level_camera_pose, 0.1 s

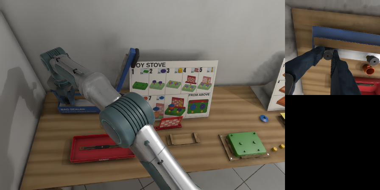R -273 669 475, 0 100 0, 100 0 -8, 25. Base. Camera 752, 7 78 63, 100 -9 0
R432667369500600500600500492025 B500500500

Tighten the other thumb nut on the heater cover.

R431667367500600500585500448016
